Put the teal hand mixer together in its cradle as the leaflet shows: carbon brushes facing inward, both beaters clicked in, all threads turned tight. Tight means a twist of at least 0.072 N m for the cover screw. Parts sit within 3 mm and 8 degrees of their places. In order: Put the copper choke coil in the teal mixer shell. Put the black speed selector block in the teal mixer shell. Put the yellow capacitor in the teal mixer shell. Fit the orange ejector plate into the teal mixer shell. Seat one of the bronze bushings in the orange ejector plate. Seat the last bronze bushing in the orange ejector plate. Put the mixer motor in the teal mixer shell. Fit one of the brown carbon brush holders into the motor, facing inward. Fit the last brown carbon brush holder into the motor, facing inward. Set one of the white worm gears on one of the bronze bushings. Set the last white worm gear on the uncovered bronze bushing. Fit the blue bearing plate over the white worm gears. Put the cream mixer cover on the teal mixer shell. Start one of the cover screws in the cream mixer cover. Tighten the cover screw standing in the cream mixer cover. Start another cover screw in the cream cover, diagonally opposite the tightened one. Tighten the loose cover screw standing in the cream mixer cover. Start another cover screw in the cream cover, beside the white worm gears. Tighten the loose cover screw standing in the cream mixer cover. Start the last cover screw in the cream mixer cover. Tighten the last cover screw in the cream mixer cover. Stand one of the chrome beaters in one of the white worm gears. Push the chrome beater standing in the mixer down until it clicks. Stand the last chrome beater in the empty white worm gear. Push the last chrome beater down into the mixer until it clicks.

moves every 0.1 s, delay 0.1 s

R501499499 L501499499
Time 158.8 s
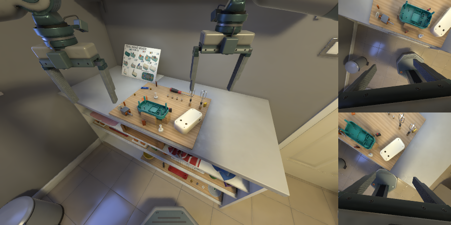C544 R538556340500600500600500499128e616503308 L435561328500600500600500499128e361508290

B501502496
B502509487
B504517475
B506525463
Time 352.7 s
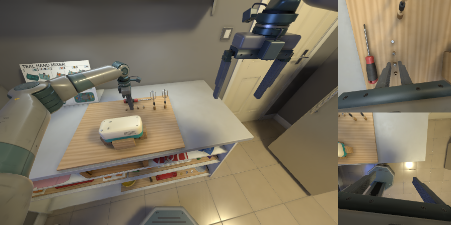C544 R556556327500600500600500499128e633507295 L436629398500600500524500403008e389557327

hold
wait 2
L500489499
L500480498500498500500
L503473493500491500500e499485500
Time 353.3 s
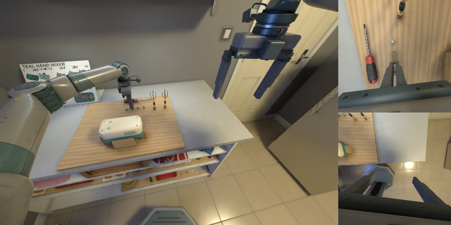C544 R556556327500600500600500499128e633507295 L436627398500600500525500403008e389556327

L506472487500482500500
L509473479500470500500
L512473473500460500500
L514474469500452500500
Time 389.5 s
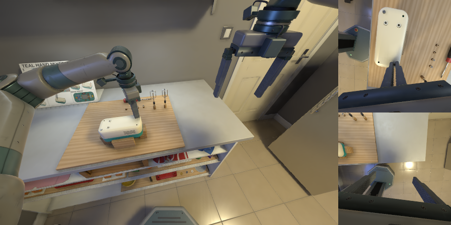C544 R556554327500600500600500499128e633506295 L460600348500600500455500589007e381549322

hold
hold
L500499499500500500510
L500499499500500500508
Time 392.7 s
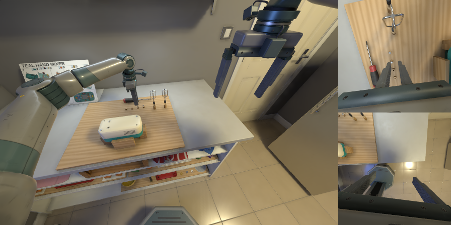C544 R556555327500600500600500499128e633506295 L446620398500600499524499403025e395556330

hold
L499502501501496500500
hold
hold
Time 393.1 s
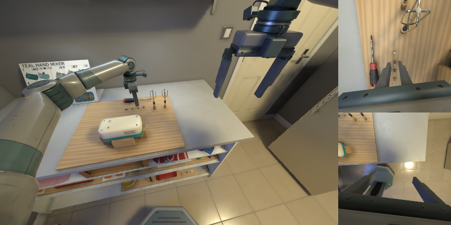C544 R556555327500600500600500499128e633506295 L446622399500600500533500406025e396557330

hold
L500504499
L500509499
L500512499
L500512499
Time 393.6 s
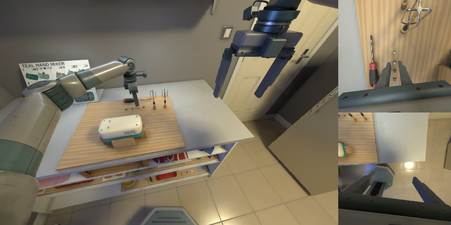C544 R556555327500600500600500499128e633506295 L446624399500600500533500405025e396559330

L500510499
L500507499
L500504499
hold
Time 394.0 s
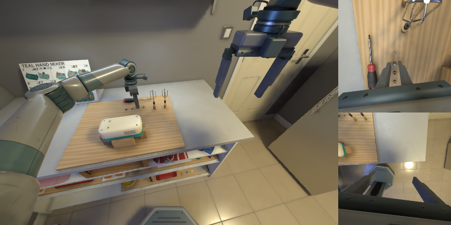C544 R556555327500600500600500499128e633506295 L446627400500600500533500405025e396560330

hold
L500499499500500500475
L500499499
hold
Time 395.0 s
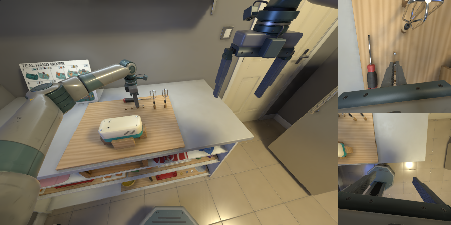C544 R556555327500600500600500499128e633506295 L446625400500600500533500406008e396560330

L495472487500483500500e490485496
L492473479500472500500
L488475472500462500500
L487476467499454499500
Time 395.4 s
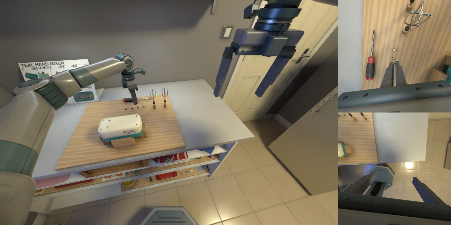C544 R556553327500600500600500499128e632506295 L443615393500600501561501421008e390554328

L485477463499449499500
L484477462499446499500
L485478461499445500500e472492482
L484479460499445500500e473490481
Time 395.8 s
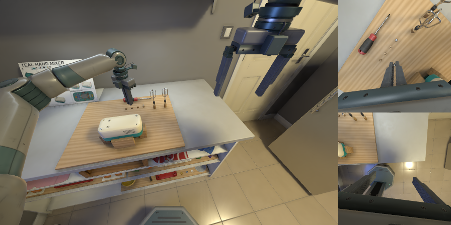C544 R556554327500600500600500499128e633507295 L439609382500600501595500468008e380553322

L485480460499445500500
L484481460499445500500
L485481461499444499500
L484481461499444499500
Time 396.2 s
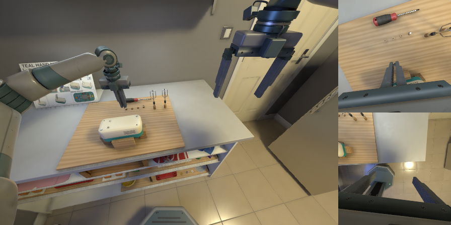C544 R556554327500600500600500499128e633506295 L434603370500600501596500529008e371550315

L485481461499444499500e478490479
L485481460499444500500
L485481460499445500500
L485482460499445500500
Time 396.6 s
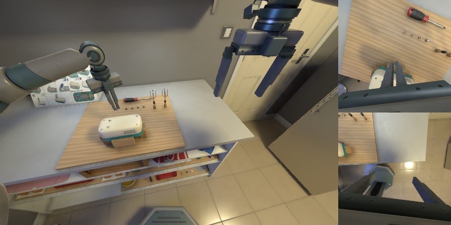C544 R557553327500600500600500499128e633506295 L429596357500600501562500579008e363546307

L485483461499445500500
L485483463499447500500
L486485465499450500500
L488487470500458500500
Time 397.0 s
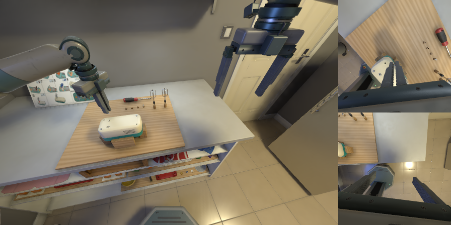C544 R557553327500600500600500499128e633506295 L425592347500600500515500599008e357544300

L491489476500466500500e488492484
L495493484500478500500
hold
hold
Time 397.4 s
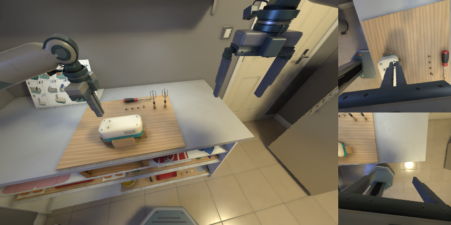C544 R556555327500600500600500499128e633506296 L422591341500600500485500599008e353543295

hold
hold
hold
L500505498500494500500
L501511498500488500500
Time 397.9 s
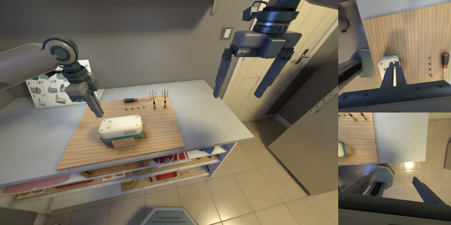C544 R556555327500600500600500499128e633507295 L422591341500600500483500599008e353543295

L501514498500489500500
L501513498
L500510498
L500508499
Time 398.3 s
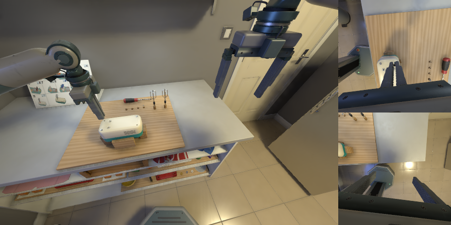C544 R557555327500600500600500499128e633507295 L422595341500600500474500597008e353545295

L500507499
L501507499
L501506499
hold
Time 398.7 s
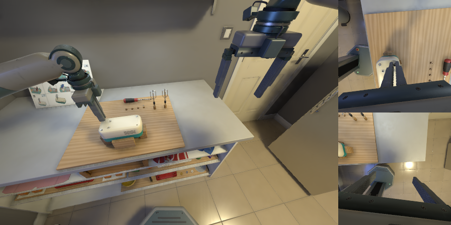C544 R557555327500600500600500499128e633507295 L422598341500600500474500596008e353546295

L500501499
hold
hold
L500501499500499500500
L500503499
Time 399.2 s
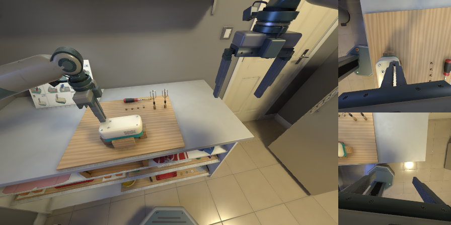C544 R557555327500600500600500499128e633507295 L422599341500600500473500596008e353546295

L500504499
L500503499500501500500
L500502499500509500500
L500501499500520500500
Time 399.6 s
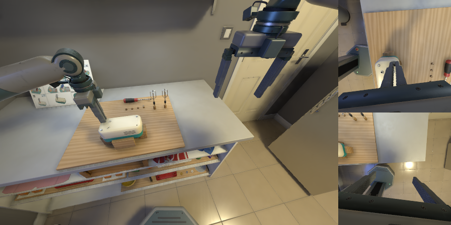C544 R556555327500600500600500499128e633507295 L422600341500600500474500596008e352547295

L500501499500539500500
L501501499500556500500
L501501499500568500500e501504502
L501501499500573500500
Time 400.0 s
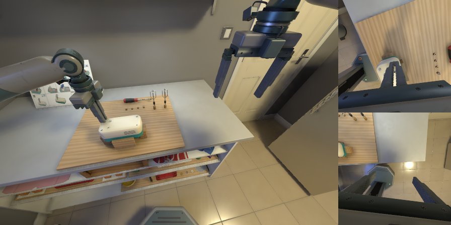C544 R557555327500600500600500499128e633507295 L422600341500600500526500597008e353548295

L501501499500575500500
L501501499500576500500
L501501499500576500500e500504501
L501501499500577500500
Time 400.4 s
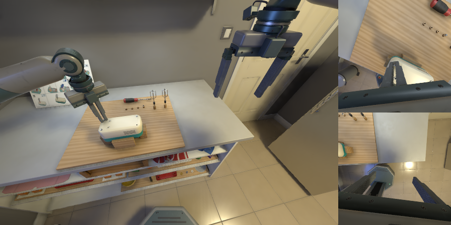C544 R557554327500600500600500499128e633506295 L422599341500600500589500546008e353549295

L501501499500577500500
L501501498500577500500
L501501498500576500500e501505502
L501501498500576500500
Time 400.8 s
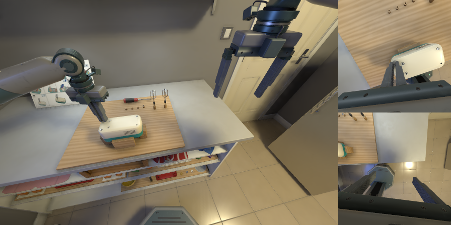C544 R556555327500600500600500499128e633507295 L422600341500600500594500465008e353550296

L501501498500576500500
L500501498500577500500
Re499501500 L500501498500577500500e501503501
L500501498500577500500
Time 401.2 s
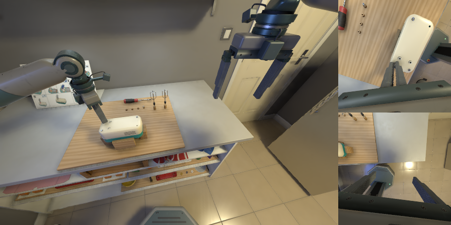C544 R556556327500600500600500499128e633507296 L422601341500600500546500411008e353553296

L500501498500577500500
L500501498500576500500
L500501498500576500500
L500501498500576500500e501504502
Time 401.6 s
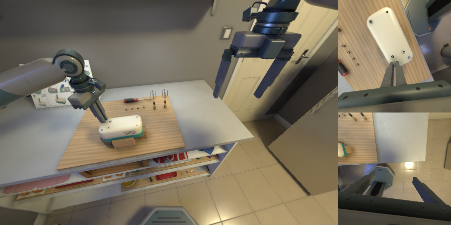C544 R556555327500600500600500499128e633506295 L422600341500600500456500410008e353553296

L500501498500577500500
L500501499500577500500
L500501499500577500500
L500501499500576500500e500503501
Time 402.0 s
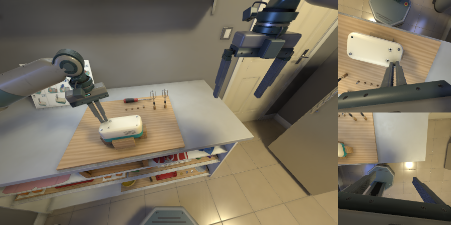C544 R556555327500600500600500499128e633506295 L422600341500600500404500473008e353554296

L500501499500576500500
L500501499500575500500
L500501499500568500500
L500500499500556500500
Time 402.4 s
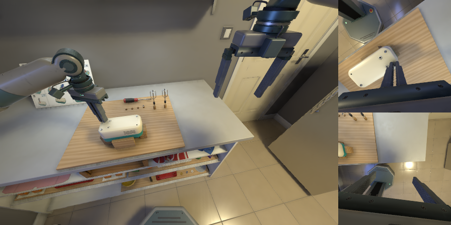C544 R556554327500600500600500499128e633506295 L422600341500600500410500543008e354554297

L500500499500537500500
L500500499500521500500
hold
hold
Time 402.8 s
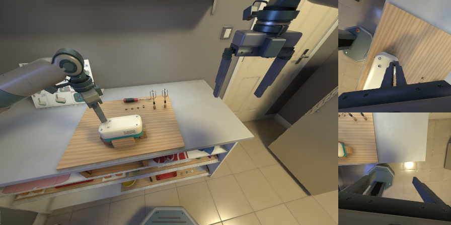C544 R556554327500600500600500499128e633506295 L422600341500600500435500576008e354555297

hold
hold
L501500499500491500510
L501499499500479500507
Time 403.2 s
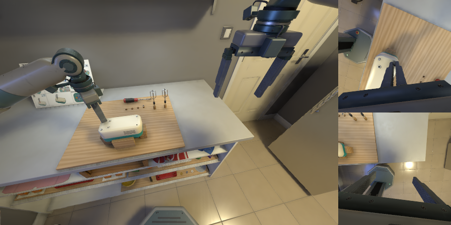C544 R556554327500600500600500499128e633506295 L422600341500600500434500575008e354555297

L501499499500460500500e499495500
L501499499500443500500
L500499499500432500500
L501499499500427500500
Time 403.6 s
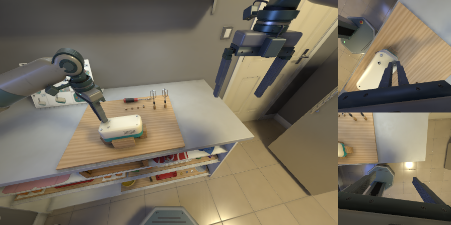C544 R557554327500600500600500499128e633506295 L422599341500600500405500531015e354554296

L500499499500425500500
L500499499500425500500
L500499499500424500500e500496499
L501499499500424500500
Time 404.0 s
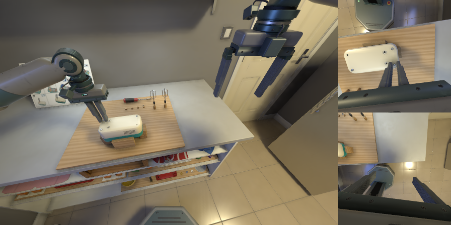C544 R556554327500600500600500499128e633506295 L422599341500600500408500461015e353553296

L501499499500424501500
L500499499500424501500
L500499499500424500500e500496500
L500499499500424500500
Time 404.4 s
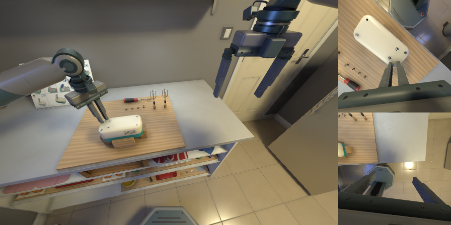C544 R556555327500600500600500499128e633506295 L422600341500600500468500405015e353552296

L500499499500425500500
L500499499500425500500
L501499499500424500500e500496500
L501499499500424500500
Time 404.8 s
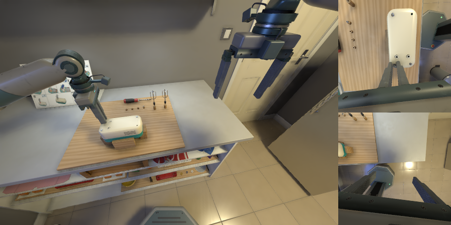C544 R557555327500600500600500499128e633506295 L422601341500600500557500418015e353552296

L501499499500424500500
L500499498500424500500
L500499498500424500500e499495499
L500499499500424500500
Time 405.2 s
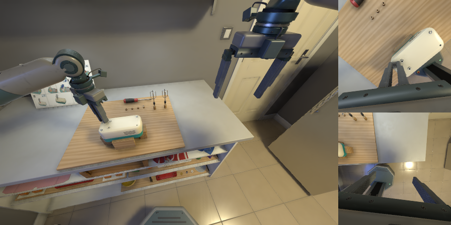C544 R556555327500600500600500499128e633506295 L422600341500600500599500488015e353550295

L500499499500424500500
L501499499500424500500
L501499499500424500500
L501499499500425499500e500495499
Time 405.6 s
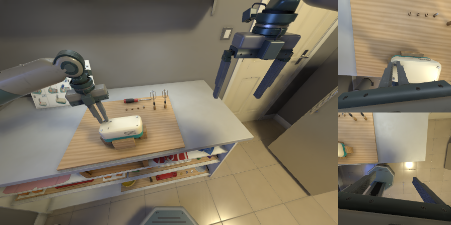C544 R556556327500600500600500499128e633507295 L422601341500600500575500566015e353549295

L500499499500425499500
L500499499500426500500
L500498499500433500500
L500499499500444500500
